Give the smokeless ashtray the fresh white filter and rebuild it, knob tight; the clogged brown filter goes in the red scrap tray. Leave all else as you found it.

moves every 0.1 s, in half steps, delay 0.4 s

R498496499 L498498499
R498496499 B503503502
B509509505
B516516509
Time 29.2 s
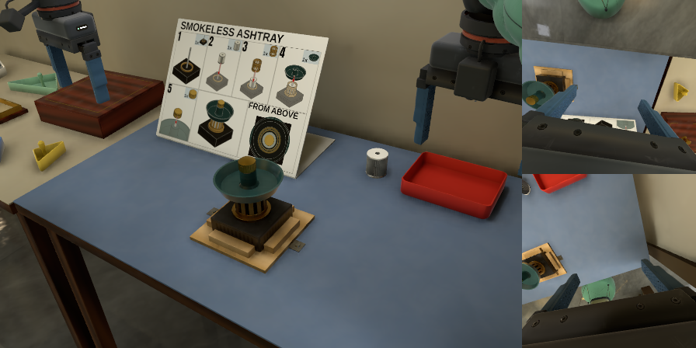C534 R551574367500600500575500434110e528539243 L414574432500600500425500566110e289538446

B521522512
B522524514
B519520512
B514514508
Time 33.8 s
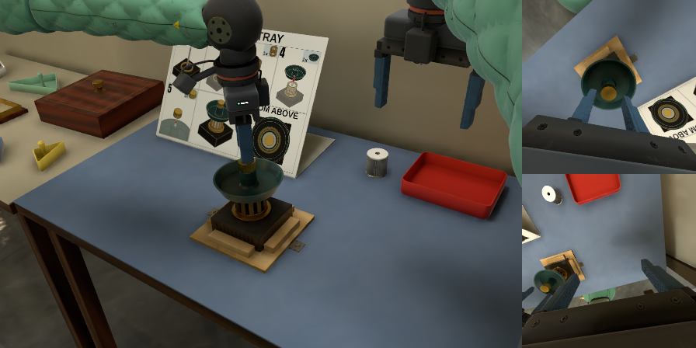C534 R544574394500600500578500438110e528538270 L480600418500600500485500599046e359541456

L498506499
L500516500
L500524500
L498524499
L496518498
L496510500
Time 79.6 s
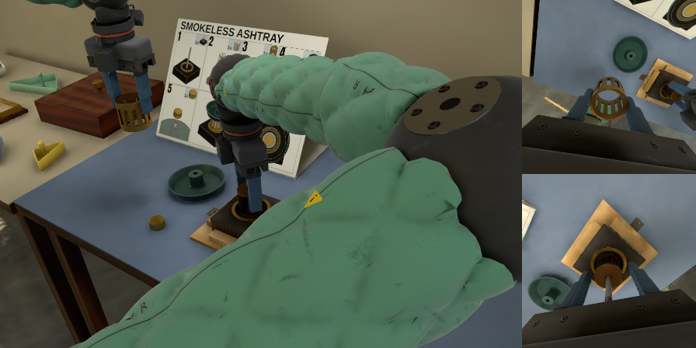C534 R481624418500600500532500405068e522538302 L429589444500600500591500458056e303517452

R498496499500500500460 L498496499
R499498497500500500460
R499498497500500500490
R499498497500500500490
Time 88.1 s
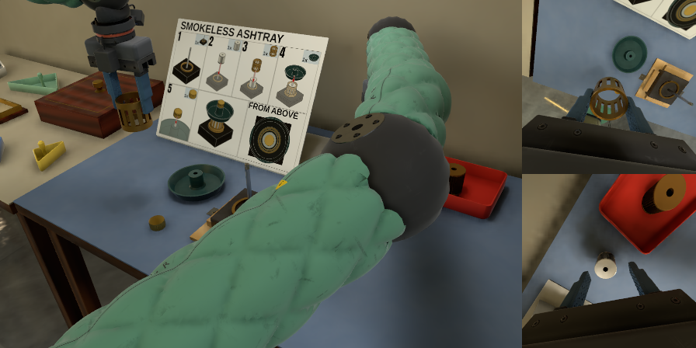C534 R548626459500600499532499405068e516559336 L429589444500600500591500457056e303517451

hold
hold
hold
hold
R500496496
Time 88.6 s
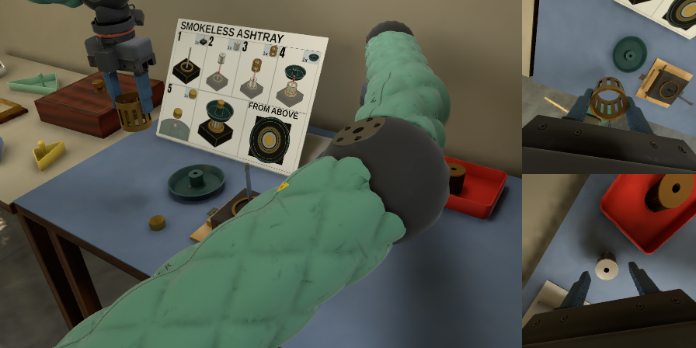C534 R548626459500600500532500405068e516560336 L429589444500600500591500458056e303517451

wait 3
R495508502
R491520504
R495530502
R498530499
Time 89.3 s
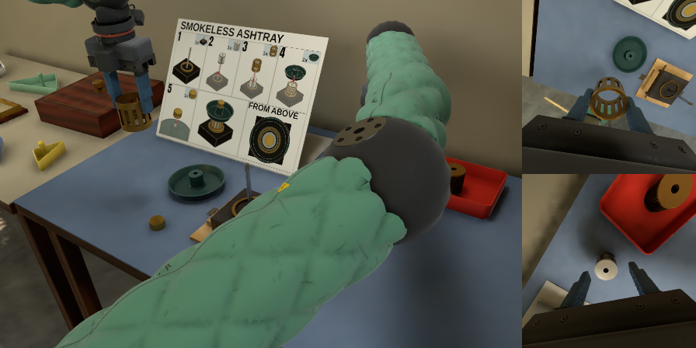C534 R548626459500600500532500405068e516559336 L429589444500600500591500458056e303517451

R499524497
R499514497
hold
R499498497
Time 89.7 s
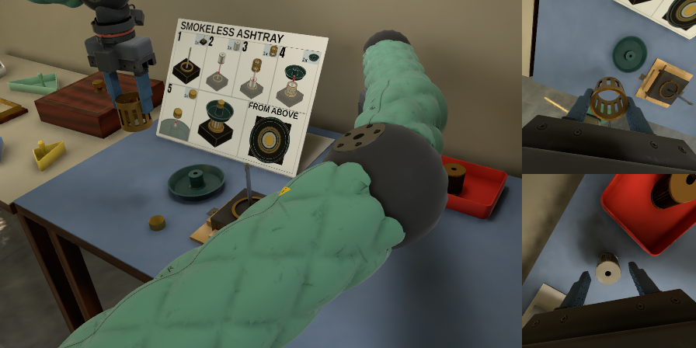C534 R547632460500600500532500405068e517562337 L429589444500600500591500458056e303517451

R499496497501500498460
R499498497500500500460
R499498497500500500460
R499498497500500500460
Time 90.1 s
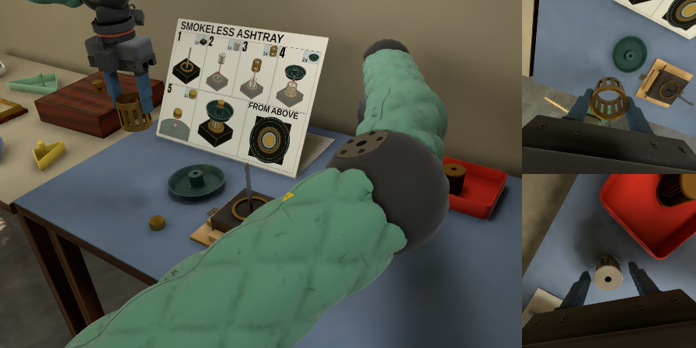C534 R547635460500600500532500405068e517564337 L429589444500600500591500458056e303517451

R499496497500500500490
R499496497500500500490
R499496497500500500490
hold
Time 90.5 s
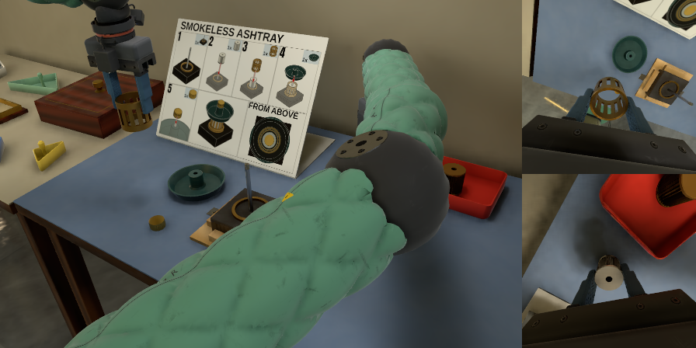C534 R547635460500600499532500405043e517564337 L429589444500600500591500458056e303517451

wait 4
R497480496
R492460494
R471438481e494474495
R452428467e498460477
R438426458e503458468
R430436456e503464468
R425440453
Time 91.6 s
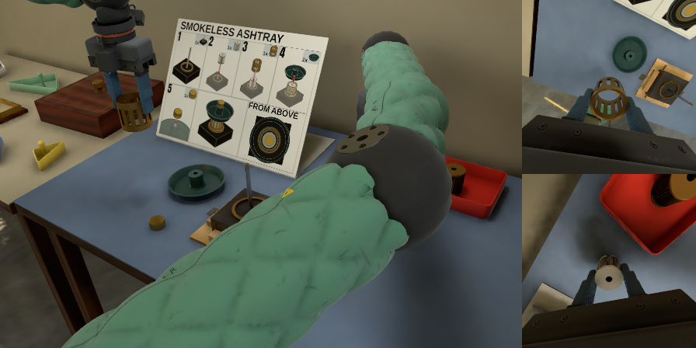C534 R544628458500600500532500405043e517559334 L429589444500600500591500457056e303517451

R423444452
R423446452
R422448450e498468468
R419452448e496468469
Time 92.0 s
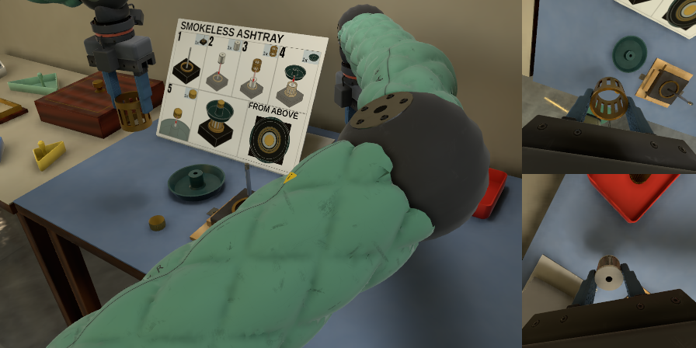C534 R529613449501600500532500405043e519547322 L429589444500600500591500458056e303517451

R416454449e497472471
R414458448e497478474
R416460449e497478476
R417466447e495478475
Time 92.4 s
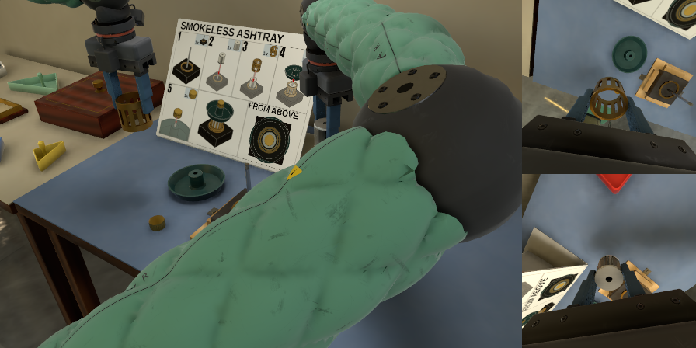C534 R513603438501600500532500405043e519537311 L429589444500600500591500458056e303517451

R417474447e495482479
R423488452e498490486
R436500459e499496493
R459510475
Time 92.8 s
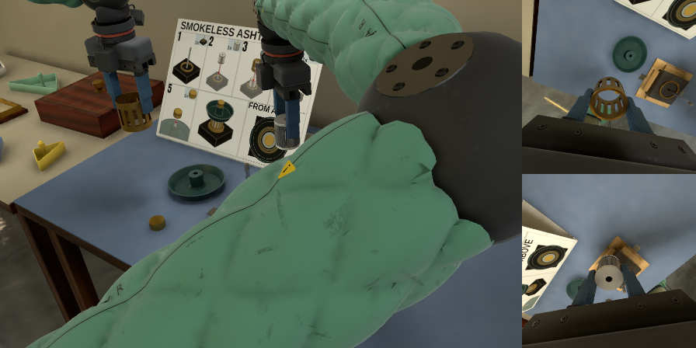C534 R495595427501600500532500405043e518530302 L429589444500600500591500458056e303517452

R481514488
R494510495
hold
hold
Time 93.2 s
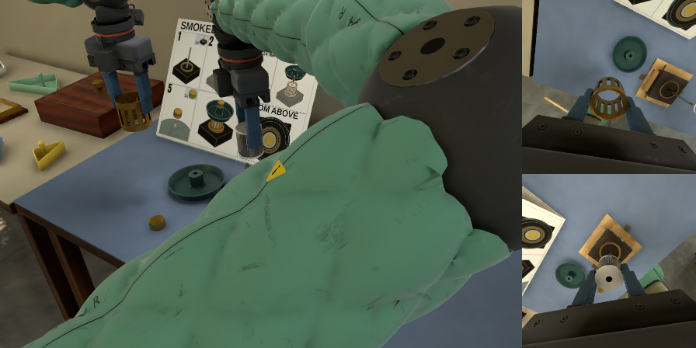C534 R481595419500600500532500405043e517527298 L429589444500600500591500458056e303517452

hold
hold
hold
R500498500
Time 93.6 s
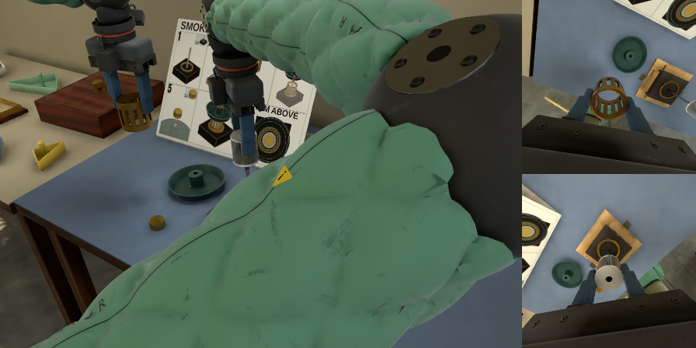C534 R481596418500600499532500405043e518528298 L429589444500600500591500458056e303517451

hold
hold
R498498499
hold
hold
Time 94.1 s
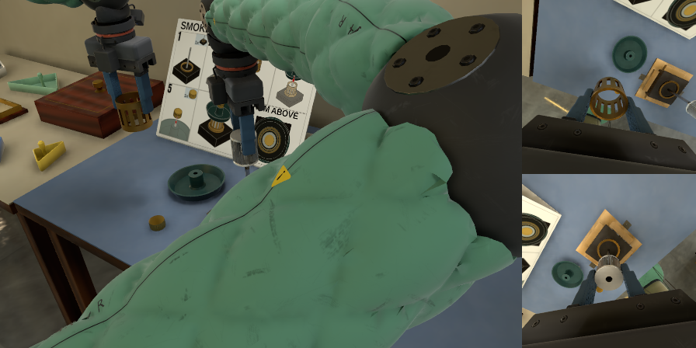C534 R481596418500600499532500405043e518528298 L429589444500600500591500458056e303517451

hold
R501504498
R501510498
R499512497
R498510499
R498506499
hold
